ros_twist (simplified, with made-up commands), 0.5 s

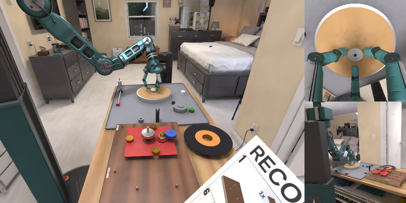R 547 -82 62, 0 0 -100, -5 100 0, 44, tips 0 -31 153, 26 15 153, -26 15 153. Base. Camera 115 -830 423, 43 77 -47, 87 -49 -1

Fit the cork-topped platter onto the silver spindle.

twist: {linear: {x: 0.000, y: 0.001, z: -0.025}, angular: {x: 0.00, y: 0.00, z: -0.02}}
gripper: {position: 0.044}
thumb: {thumb_x: 0.000, thumb_y: 0.000, thumb_z: 0.000}
index: {index_x: 0.000, index_y: 0.000, index_z: 0.000}
middle: {middle_x: 0.000, middle_y: 0.000, middle_z: 0.000}
cmd_vel: {linear: {x: 0.000, y: 0.000}, angular: {z: 0.000}}
